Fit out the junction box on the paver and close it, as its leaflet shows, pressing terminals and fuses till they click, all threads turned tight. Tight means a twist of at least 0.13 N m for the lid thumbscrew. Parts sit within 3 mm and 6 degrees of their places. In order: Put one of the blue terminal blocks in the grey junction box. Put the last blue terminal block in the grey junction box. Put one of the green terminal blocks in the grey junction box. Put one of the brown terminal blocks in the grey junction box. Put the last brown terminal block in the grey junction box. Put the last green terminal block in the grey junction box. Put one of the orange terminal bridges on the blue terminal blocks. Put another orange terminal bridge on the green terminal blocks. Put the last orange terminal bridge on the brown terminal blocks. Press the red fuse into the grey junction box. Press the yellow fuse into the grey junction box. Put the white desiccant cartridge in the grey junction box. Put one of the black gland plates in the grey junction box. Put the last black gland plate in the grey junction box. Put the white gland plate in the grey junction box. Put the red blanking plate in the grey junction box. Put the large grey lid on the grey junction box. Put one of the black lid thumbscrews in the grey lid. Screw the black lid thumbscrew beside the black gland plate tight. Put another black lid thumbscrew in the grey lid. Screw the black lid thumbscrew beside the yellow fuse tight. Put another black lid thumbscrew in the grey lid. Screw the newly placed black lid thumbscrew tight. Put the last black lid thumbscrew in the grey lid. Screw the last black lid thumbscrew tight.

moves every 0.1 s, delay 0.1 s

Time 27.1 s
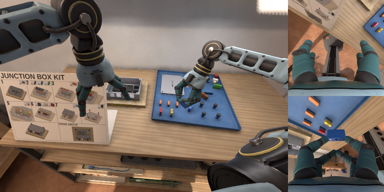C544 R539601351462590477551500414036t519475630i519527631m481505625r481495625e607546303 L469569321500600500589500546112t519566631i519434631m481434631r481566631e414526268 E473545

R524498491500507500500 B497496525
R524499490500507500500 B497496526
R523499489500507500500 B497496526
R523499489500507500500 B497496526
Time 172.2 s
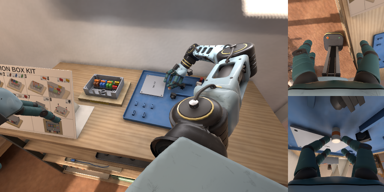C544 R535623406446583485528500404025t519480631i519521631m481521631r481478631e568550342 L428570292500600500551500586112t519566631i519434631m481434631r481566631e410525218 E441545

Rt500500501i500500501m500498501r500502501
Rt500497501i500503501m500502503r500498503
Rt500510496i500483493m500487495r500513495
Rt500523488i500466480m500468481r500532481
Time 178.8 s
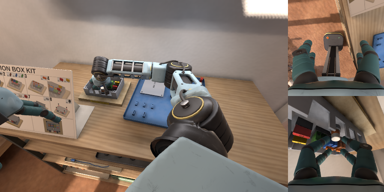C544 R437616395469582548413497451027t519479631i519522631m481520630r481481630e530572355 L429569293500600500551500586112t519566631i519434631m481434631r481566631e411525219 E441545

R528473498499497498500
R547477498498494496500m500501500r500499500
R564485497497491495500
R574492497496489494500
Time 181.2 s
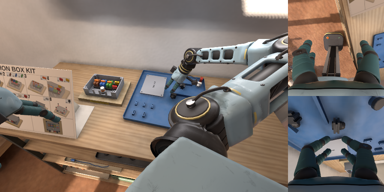C544 R535618392470594517451500413026t519479631i519522631m481521631r481479631e583534320 L428569293500600500551500586112t519566631i519434631m481434631r481566631e410525219 E441545

R500505499
R500510498
R500515498
R500517498
R500515499
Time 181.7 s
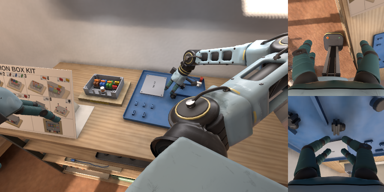C544 R535620392470594517451500413026t519479631i519522631m481521631r481479631e582535321 L428569293500600500551500586112t519566631i519434631m481434631r481566631e410525219 E441545

R500512499
R500508498
hold
hold
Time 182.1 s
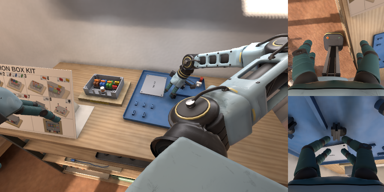C544 R535625392470594517451500413026t519479631i519522631m481521631r481479631e582536323 L428569293500600500551500586112t519566631i519434631m481434631r481566631e410525219 E441545

Rt500506500i500494500m500494500r500506500
Rt500504499i500495499m500496499r500504499
Rt500513495i500479492m500480492r500520492
Rt500504500i500495500m500496500r500504500
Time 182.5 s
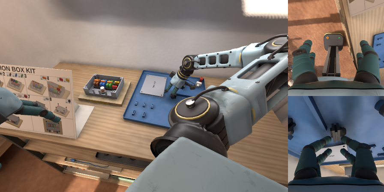C544 R535625392470594517451500413020t519482631i519519631m481518631r481482631e582536323 L428569293500600500551500586112t519566631i519434631m481434631r481566631e410525219 E441545

Rt500497501i500497501m500498501r500502501
Ri500504502m500503504r500497504
Rm500500502r500500502
Rt500514495i500481491m500484492r500516492
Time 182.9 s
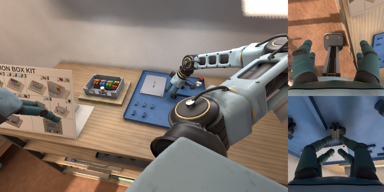C544 R535625392470594517451500413015t519483631i519514631m481513630r481488630e582536323 L428569293500600500551500586112t519566631i519434631m481434631r481566631e410525219 E441545

Rt500526487i500464477m500467478r500532478
Rt500532480i500456465m500461466r500539466
Rt500528484i500460470m500468475r500532475
Rt500522489i500466478m500475482r500525483
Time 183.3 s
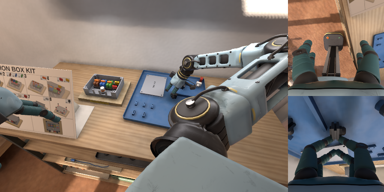C544 R535625392470594517451500413009t519487629i519512630m481505627r481495627e582536323 L428569293500600500551500586112t519566631i519434631m481434631r481566631e410525219 E441545

Rt500516493i500473485m500482489r500518489
Rt500512496i500478489m500487493r500513493
hold
hold
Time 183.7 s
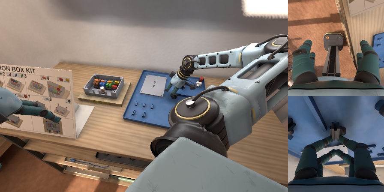C544 R535625392470594517451500413010t519486629i519512630m481505627r481495627e582536323 L428569293500600500551500586112t519566631i519434631m481434631r481566631e410525219 E441545

R500491499
R500482499e503498494
R497468499e504496491
R491458498500499500500
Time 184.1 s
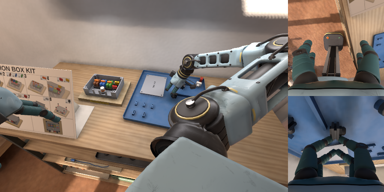C544 R535624392470594517451500413010t519486630i519512630m481505628r481495628e582535322 L428569293500600500551500586112t519566631i519434631m481434631r481566631e410525219 E441545

R475451497499497500500
R457450495499495500500t499517492i500474485m500482489r500518489
R439459493499493500500t499520490i500470482m500478486r500522486
R427470492500492500500t500523488i500466478m500474482r500526482
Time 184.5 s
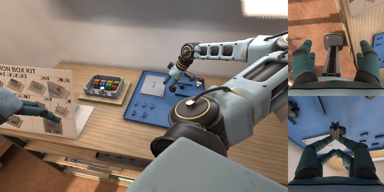C544 R529610391470594516453500412010t519486630i519512630m481505628r481495627e582533320 L428570293500600500551500586112t519566631i519434631m481434631r481566631e410525219 E441545

R420482491500491500500t500525486i500462473m500471478r500529478e478508537
R417490491500491501500i500463474m500471479r500528479e474515542
R416495490500491501500t500519491i500470482m500478486r500521486e469523546
R415498490500492501500t500514495i500477488m500485492r500514492
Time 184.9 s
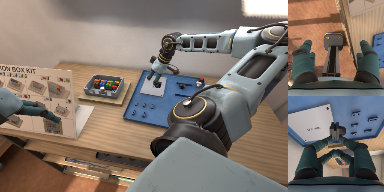C544 R503603389470594513462500408009t518487629i519512630m481505627r481495627e574535333 L428570293500600500551500586112t519566631i519434631m481434631r481566631e411525219 E441545

R415499490500492501500t500516493i500474485m500482489r500517489
R414499490501492501500t500519491i500470482m500478486r500522486
R415499491501492501500t500523488i500466478m500474482r500526482
R415499491501492501500t500526485i500463473m500471477r500529478
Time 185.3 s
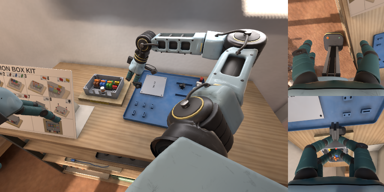C544 R476603386469595510470500405010t519486630i519512630m481505628r481495627e560547348 L428569293500600500551500586112t519566631i519434631m481434631r481566631e411525219 E441545

R418499491501492502500t500528483i500459468m500468473r500532473
R423501491501492502500t500529482i500458466m500466471r500533471
R438504492501494501500r500533472e442531513
R456508493t500528483e457520507
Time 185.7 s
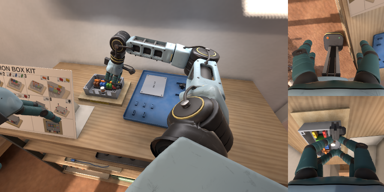C544 R455603384467594507477499403009t519487629i519512630m481505627r481495627e544560354 L429569292500600500551500586112t519566631i519434631m481434631r481566631e411525218 E441545

R475508495
R489507497
Rt500526485i500460469m500469475r500531475
R499502499t500521489i500466477m500475482r500525482
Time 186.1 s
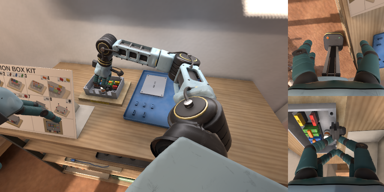C544 R444605383467594506480500402009t519487629i519512630m481505627r481495627e534565356 L429569292500600500551500586112t519566631i519434631m481434631r481566631e411525219 E441545

Rt500516493i500473485m500482489r500518489
Rt500512495i500478489m500487493r500513493
hold
Rt500513495
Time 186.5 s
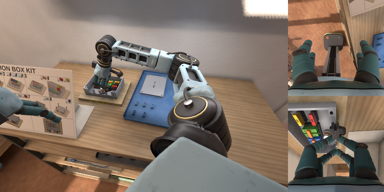C544 R443606383467594507480500402010t519486630i519512630m481505628r481495628e534565356 L429569293500600500551500586112t519566631i519434631m481434631r481566631e411525219 E441545

hold
hold
R501500498
R501502499498500500500
R500504499498501500500
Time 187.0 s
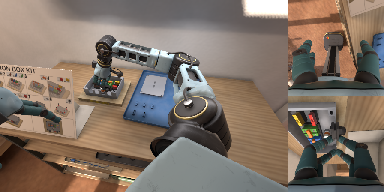C544 R443606383467594507480500402010t519486630i519512630m481506628r481495628e534565356 L429569293500600500551500586112t519566631i519434631m481434631r481566631e411525219 E441545

R500505499
R500505499
R501504499
R501504499
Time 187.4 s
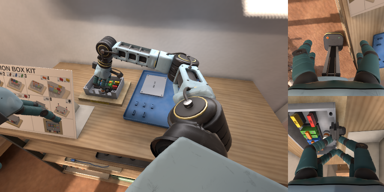C544 R443608383467594505480498402010t519486630i519512630m481506628r481495628e534566356 L429569293500600500551500586112t519566631i519434631m481434631r481566631e411525219 E441545

R501504499
R501504499
R501505499
R501506498
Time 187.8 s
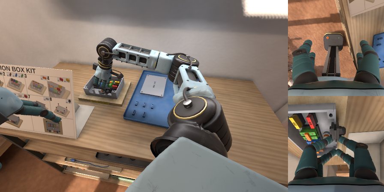C544 R443609383467594505480498402010t519486630i519512630m481506628r481495628e534566356 L429569293500600500551500586112t519566631i519434631m481434631r481566631e411525219 E441545

R501507498
R501507498
R501507499
R501507499
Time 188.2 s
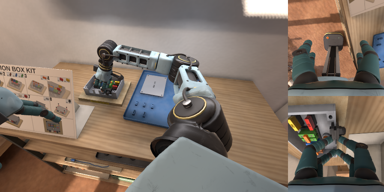C544 R443611383467594505480498402010t519486630i519512630m481506628r481495628e534566356 L429569293500600500551500586112t519566631i519434631m481434631r481566631e411525219 E441545

R501507499t500517493i499473485m500482489r500518489
R501507498t500520490i499469481m500478485r500522485
R501507498t500523489i499465477m500474482r500526482
R501506498t500525486i499462473m500470478r500529478
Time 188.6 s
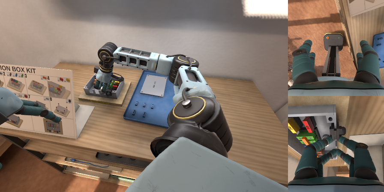C544 R443614383467594505480498402009t518487630i519512630m481505628r481495627e534567356 L429569293500600500551500586112t519566631i519434631m481434631r481566631e411525219 E441545

Rt500528484i499459468m500468474r500532474
Rt500529482i499458465m500466471r500533471
Ri499458465
Ri499458466r500533472
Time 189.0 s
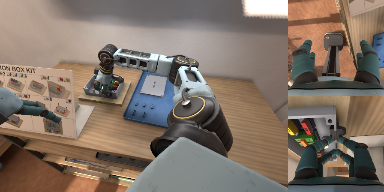C544 R443615383467594505480498402009t518487629i519512630m481505627r481495627e534567356 L429569293500600500551500586112t519566631i519434631m481434631r481566631e411525219 E441545

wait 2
Rt500515493i499475486m500481488r500519488
Rt500499500i500500499m500501500r500500499
Rt500498500i500502500m500502500r500498500
Rt500496500i500504500m500504500r500496500
hold
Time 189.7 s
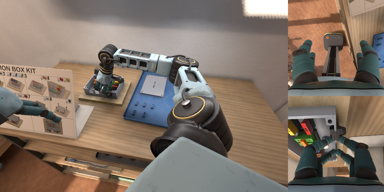C544 R443615383467594505480498402014t518485630i519515630m481507628r481493628e534567356 L429569293500600500551500586112t519566631i519434631m481434631r481566631e411525219 E441545

hold
Rt501500500
Rt500502500
R501494499t500498501i500504501m500508502r500492502
R503484500t500497501m500510503r500490503
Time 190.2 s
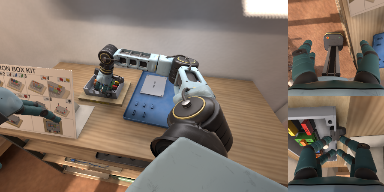C544 R443615383467594505480498402017t519483630i519516630m481509628r481491627e534567356 L429569293500600500551500586112t519566631i519434631m481434631r481566631e411525219 E441545

R516477504499506499500t500496501i500504501m500510503r500490503
R536476510497516497500t500497501i500503500m500507502r500493502
R557481516495526495500
R572489520494533493500r500497501
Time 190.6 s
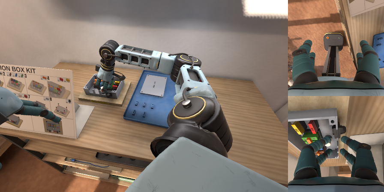C544 R449610385469595507471497404025t518479631i519521631m481520631r481481630e540563355 L429569293500600500551500586112t519566631i519434631m481434631r481566631e411525219 E441545

R581495523495537493500
R585498524495539493500m500501500
R587499524496540493500
R588499524497540494500
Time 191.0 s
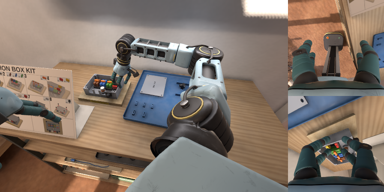C544 R469608391477597511442495419026t518479631i519521631m481521631r481479631e551555352 L429569293500600500551500586112t519566631i519434631m481434631r481566631e411525218 E441545

R588499523499540494500
R589499522500540494500
R589498521501540495500e526469474
R589498521502539496500e523475475
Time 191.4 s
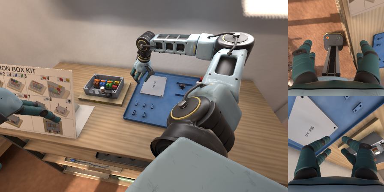C544 R500608400490598517411499455026t518479631i519521631m481521631r481479631e565540343 L428569293500600500551500586112t519566631i519434631m481434631r481566631e411525219 E441545

R589498521504539496500
R590498520505539497500
R590498519506540497500
R589498518507540498500
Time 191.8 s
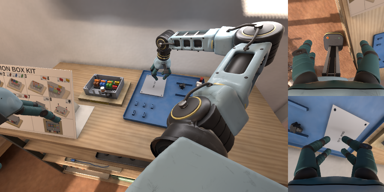C544 R523609407500598521401502490026t518479631i519521631m481521631r481479631e570535337 L428570293500600500551500586112t519566631i519434631m481434631r481566631e410525219 E441545

R586503516508539498500
R582511515509537499500
R568519511508532499500
R548525507507525499500e500506503
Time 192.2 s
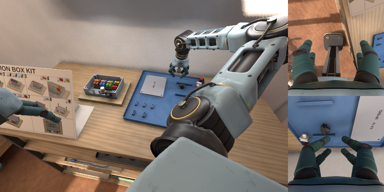C544 R553610413512596527407502536026t518479631i519521631m481521631r481479631e573530332 L428570293500600500551500586112t519566631i519434631m481434631r481566631e410525219 E441545

R528523503505517499500
R512517501
R504510499
hold
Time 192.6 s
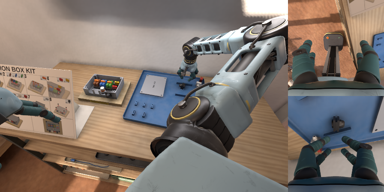C544 R563617415518594528415500553026t518479631i519521631m481521631r481479631e573532333 L428569293500600500551500586112t519566631i519434631m481434631r481566631e410525218 E441545

hold
hold
hold
hold
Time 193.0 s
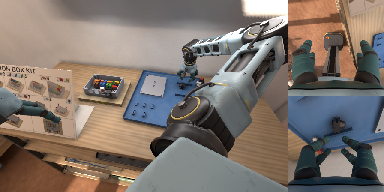C544 R563618415518594529415500553026t518479631i519521631m481521631r481479631e573532333 L428569293500600500551500586112t519566631i519434631m481434631r481566631e410525218 E441545

R500499499
hold
R500499499
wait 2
R499505499
R498510498501500500500
R498515498
R499517498
